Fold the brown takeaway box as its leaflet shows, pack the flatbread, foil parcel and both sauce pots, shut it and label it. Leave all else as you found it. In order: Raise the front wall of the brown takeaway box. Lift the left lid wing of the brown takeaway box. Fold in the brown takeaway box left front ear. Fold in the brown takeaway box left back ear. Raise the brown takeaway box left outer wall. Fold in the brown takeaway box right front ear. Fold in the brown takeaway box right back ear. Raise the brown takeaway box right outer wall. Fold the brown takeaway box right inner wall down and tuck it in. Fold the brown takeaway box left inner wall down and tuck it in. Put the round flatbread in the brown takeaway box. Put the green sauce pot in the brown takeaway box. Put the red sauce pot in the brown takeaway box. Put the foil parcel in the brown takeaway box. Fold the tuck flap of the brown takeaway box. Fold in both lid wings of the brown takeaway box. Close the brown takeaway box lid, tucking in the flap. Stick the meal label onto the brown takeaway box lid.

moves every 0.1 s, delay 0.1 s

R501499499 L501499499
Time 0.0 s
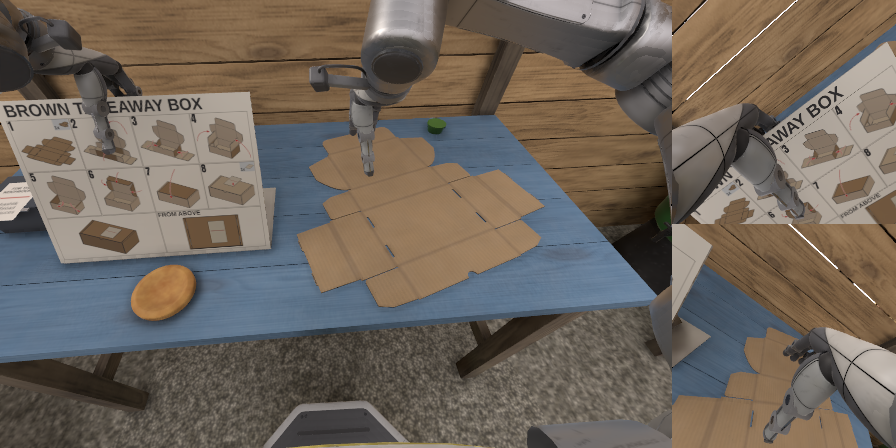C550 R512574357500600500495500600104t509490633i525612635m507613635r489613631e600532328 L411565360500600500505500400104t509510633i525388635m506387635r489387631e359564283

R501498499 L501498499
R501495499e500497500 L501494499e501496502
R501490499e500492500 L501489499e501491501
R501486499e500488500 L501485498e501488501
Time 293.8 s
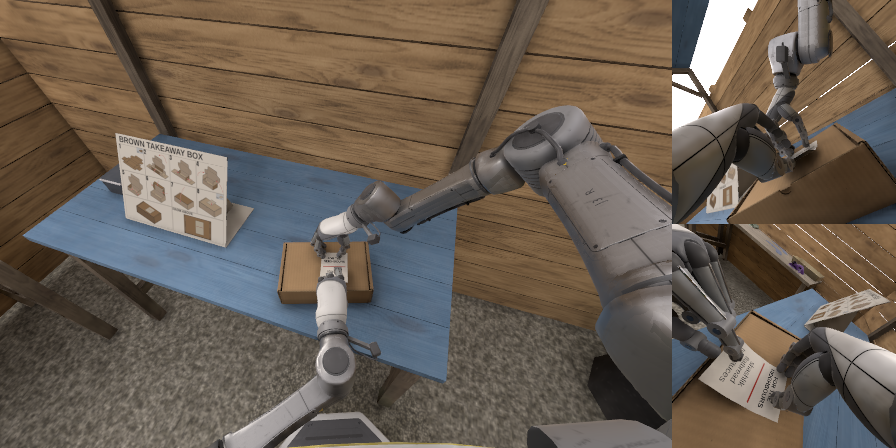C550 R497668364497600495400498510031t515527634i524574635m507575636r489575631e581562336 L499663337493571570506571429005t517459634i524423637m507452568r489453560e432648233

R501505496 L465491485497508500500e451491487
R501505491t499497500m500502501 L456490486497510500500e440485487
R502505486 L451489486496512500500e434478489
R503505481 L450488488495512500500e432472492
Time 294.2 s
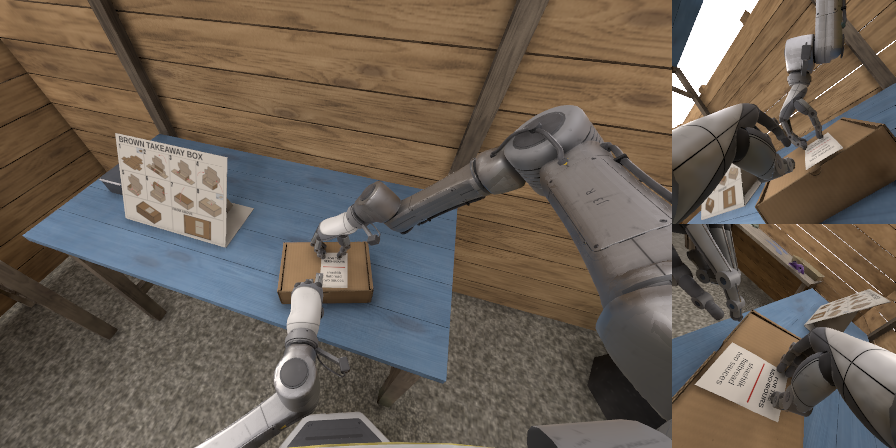C550 R497668363497600496400498510031t515527634i524574635m506575635r489575631e581562335 L488660331500574568499568426006t517459634i525423636m507452568r489453560e412644227

R503505479 L451487491495511501500e435465497
R503505478 L452485495493510502500e437459503
R503505478m500501502 L452485498492510502500e439453508
R503505478t500503500i500498500m500499500 L456486500492509502500e445450510
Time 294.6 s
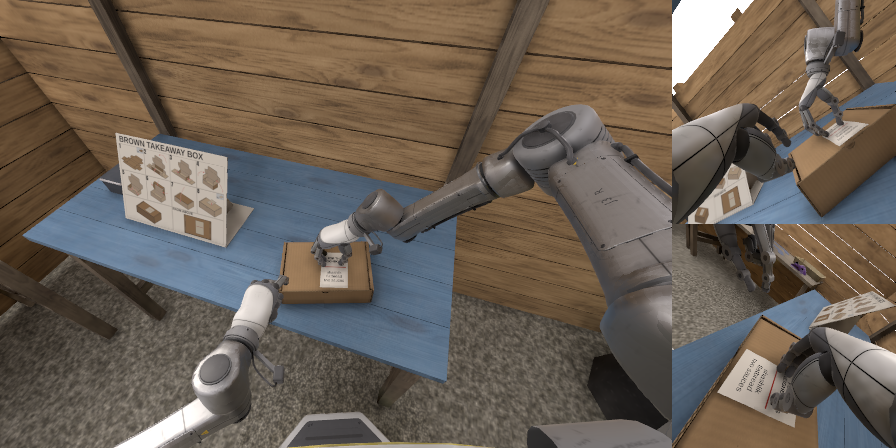C550 R498668356498600496400498510033t515526634i524574635m506576636r489575631e584561335 L464654326512580559483560422006t517459634i525423636m507452568r489453560e383629225

R503505478t500508499i500496499m500497499 L461487500493507502500e455452510
R503505478t501512498i500494499m501497499 L473490500495505502500
R504504479t500508499i500497499 L484494500497503501500
R503503482t500502500i500501500m500500501 L494497500
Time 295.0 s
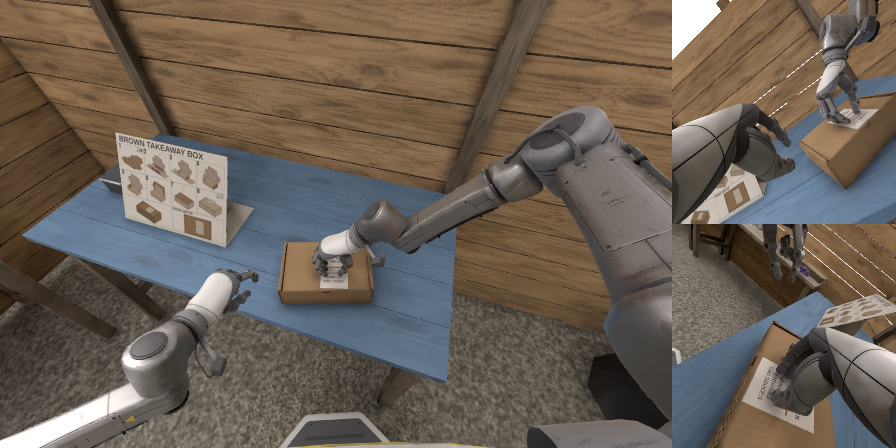C550 R498669348498600496400498510022t516532633i524570635m506572634r489575631e588561334 L448649325516586548472551419006t517459634i525423636m507452568r489453560e363609228

R503502486t499497501m500502501 L499499499
R502502491t499495501i500503500
R502502495t499495501m500503501
Rt499494501
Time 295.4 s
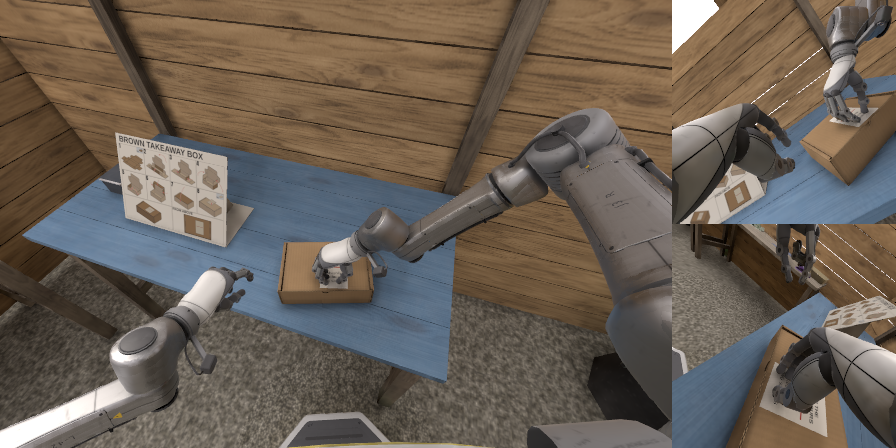C550 R499669343498600496400498510019t516535633i524571635m506571634r489575631e589562333 L445648325517586547471550418006t517459634i525423636m507452568r489453560e361606228

Ri500501500
Ri500501501
Rt499495501
Rt499495501
Rt499495501
Rm500503501 L502500499
L503500499
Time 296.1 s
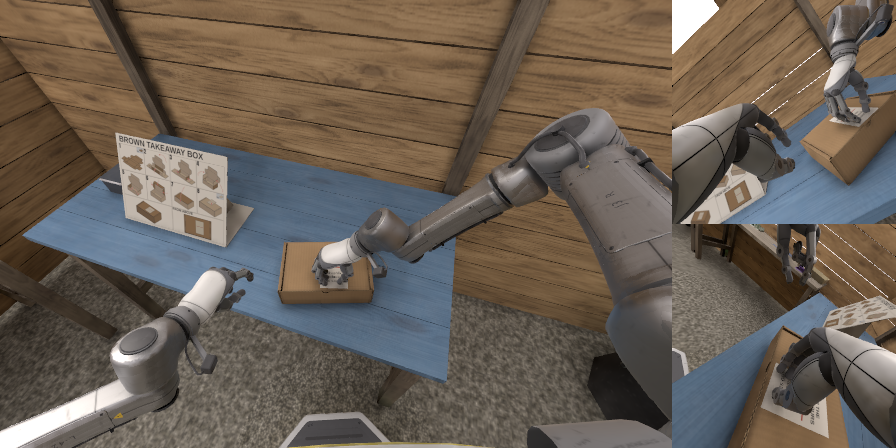C550 R499669342498600495400498510023t516533633i524573635m506571634r489575631e589562333 L446649326517586547472550418006t517459634i525423636m507452568r489453560e361606228

Ri501501500
hold
hold
R504489498t499494501i500502500r500501500 L496497499t498514500i494502500m499501512r500503511
R507477498t497485503i500511502m501513503r500511502 L491494499t497517500i491500499
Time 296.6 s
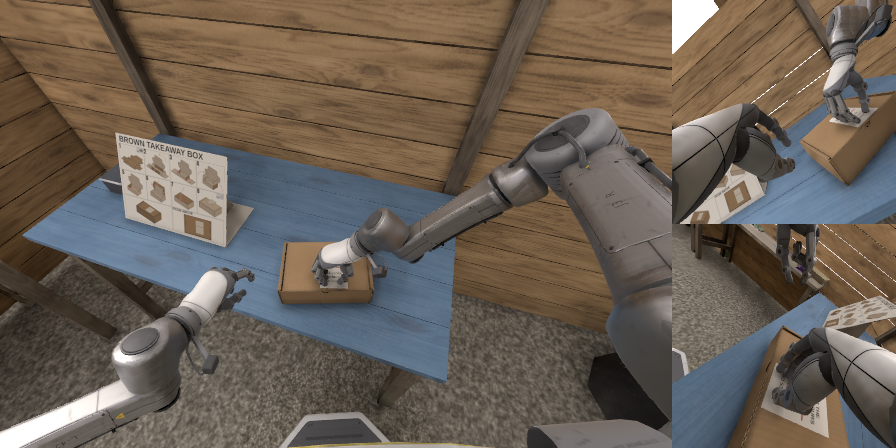C550 R499669342498600495400498510023t516533633i525573635m506572634r489575631e589562333 L446649326517586547472550418006t517459634i525423636m507452568r489453560e362607228

R513471497500502501500t495471502i500524503m501528503r500523503 L489492499t497518500i495496500r500503508
R522472495500505502500t495468500i500534500m500536500r500528501 L489493499t498514500i497492500m500500503r500500503
R534476492501509503500t496473497i500526497m500527498r500521499 L490493498t498512500i499490500
R543479491501512504500i500515497r500517497 L490493498t498512500i498489500
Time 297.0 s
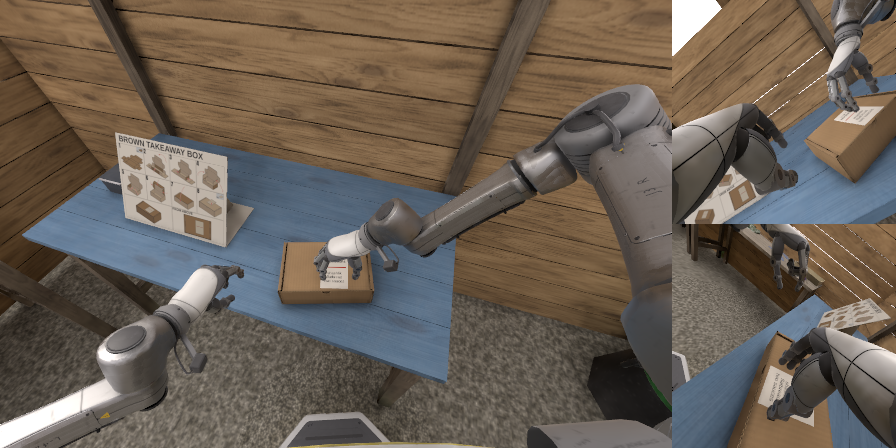C550 R504658341496600496401497513078t511504636i525598638m507599638r489597634e597553331 L442646325517586547472550418026t514478634i518419636m506453579r489457571e359602226

R548481490501514504500 L491494499t498511500i499489500
R550482489501514504500i500504499 L492495499t498511500i500489500e494489502
R550482489501514504500 L495497499t498511500i500489500e496492503
R550482489501514504500 L497498499t498511500i500489500e499497502
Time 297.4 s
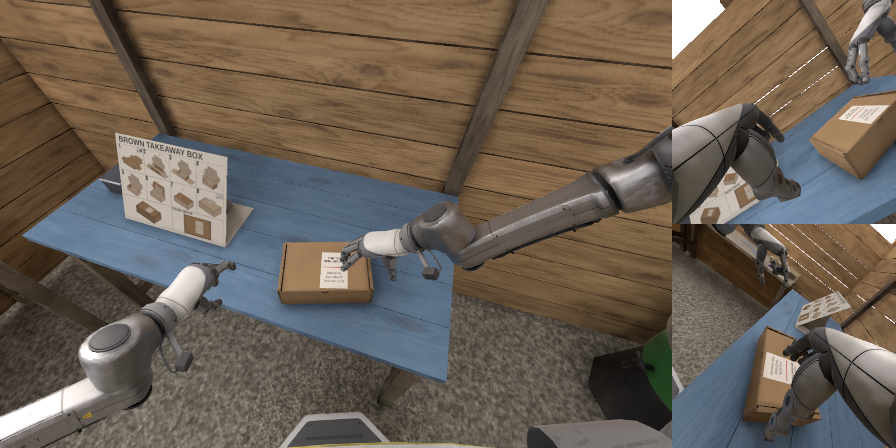C550 R520650338491600499405492530104t509491633i525612635m507613635r489613632e621551316 L437644325517586547471550418045t512491634i516407636m507453580r489456572e356597225

R548482489502514504500 Lt498511499i500489499e500500501
R544484490502513504500 Lt498510499i500490499
R533488493501509503500 Lt499507499
R522493495500506502500
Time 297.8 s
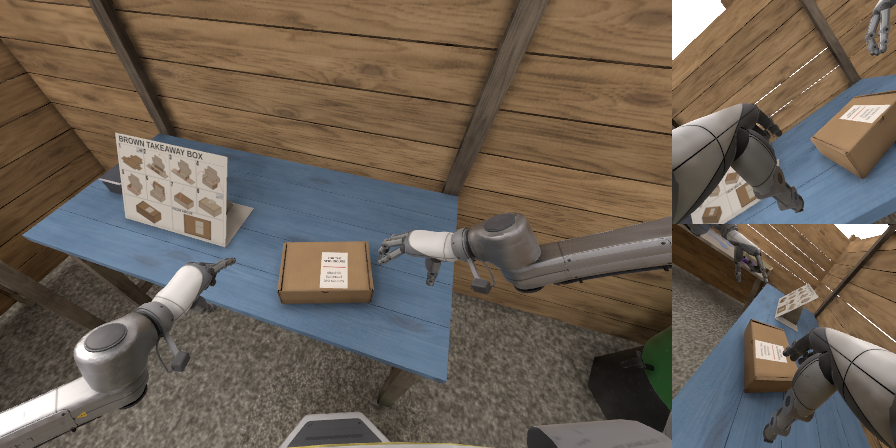C550 R543641334484599504415484551104t509490633i525611635m507613635r489613631e641549293 L436643325517586547472550418069t509507634i516391635m507453580r489456572e355596225

R510497498
hold
R500500499
hold
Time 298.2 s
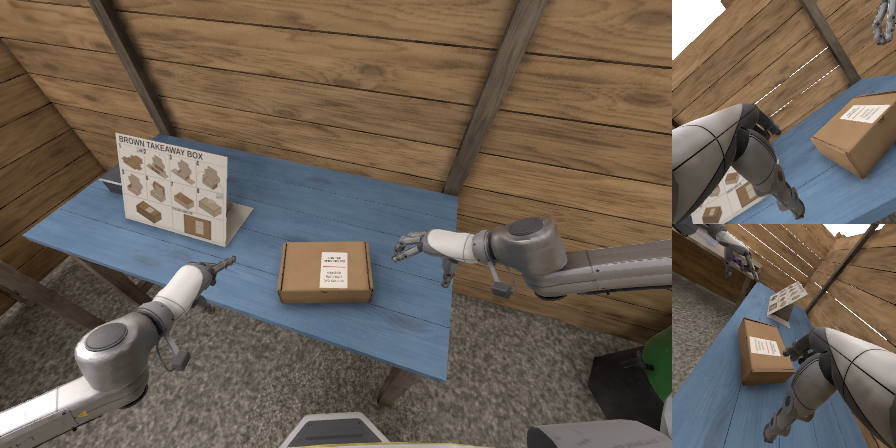C550 R549640333482598505419482555104t509490633i525611635m507613635r489613631e645549285 L436643326517586547472550418073t509510633i516389635m507453580r489456572e355596225

hold
hold
R501499499
R501500499 L499499499
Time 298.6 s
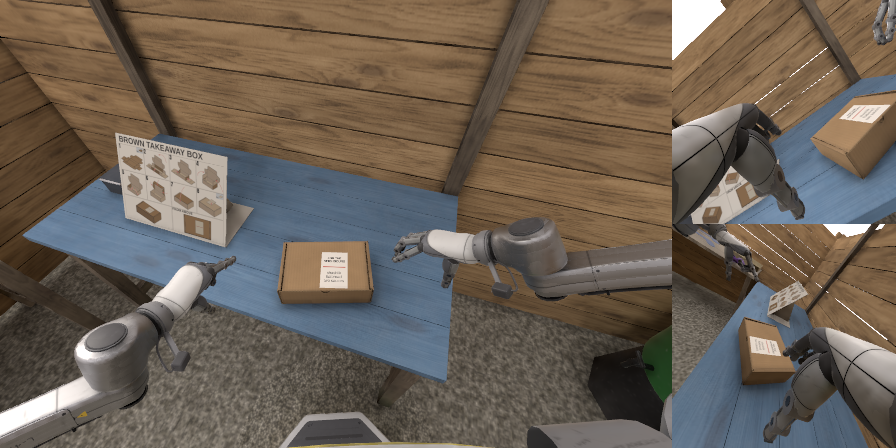C550 R549640333483598505418483555104t509490633i525611635m507613635r489613631e645549285 L436643325517586547472550418073t509510633i516389635m507453580r489456572e355596225

hold
hold
hold
hold
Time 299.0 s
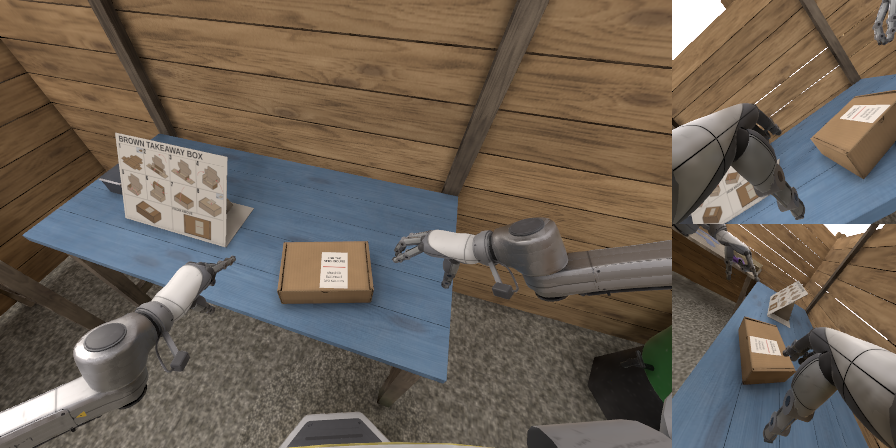C550 R549640333483598505418483555104t509490633i525611635m507613635r489613631e645549285 L436643325516586547472550418073t509510633i516389635m507453580r489456572e355596225

hold
hold
hold
hold
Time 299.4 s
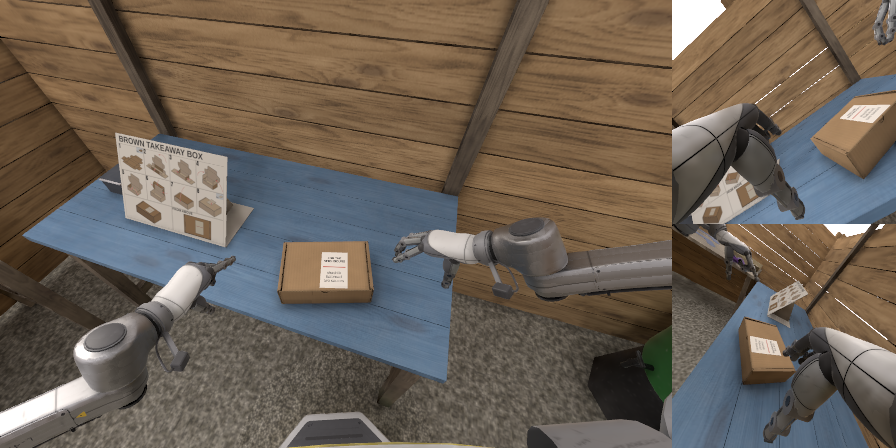C550 R549640333483598505418483555104t509490633i525611635m507613635r489613631e645549285 L436643325516586547472550418073t509510633i516389635m507453580r489456572e355596225

hold
hold
hold
hold
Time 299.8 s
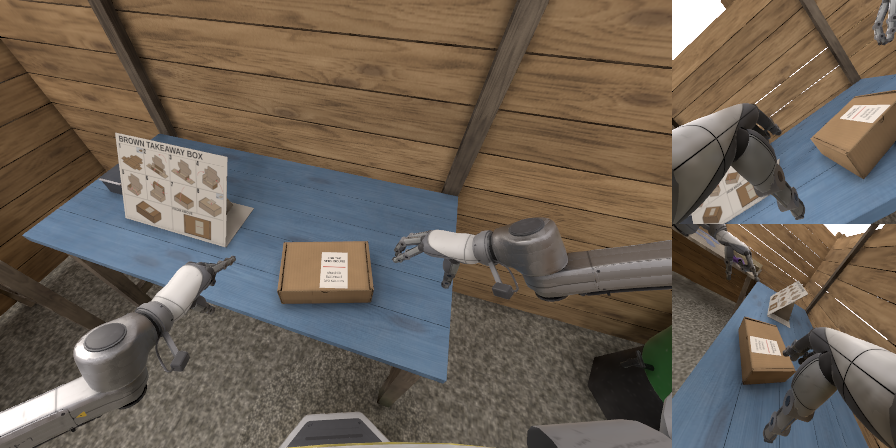C550 R549640333483598505418483555104t509490633i525611635m507613635r489613631e645549285 L436643325516586547472550418073t509510633i516389635m507453580r489456572e355596225

done
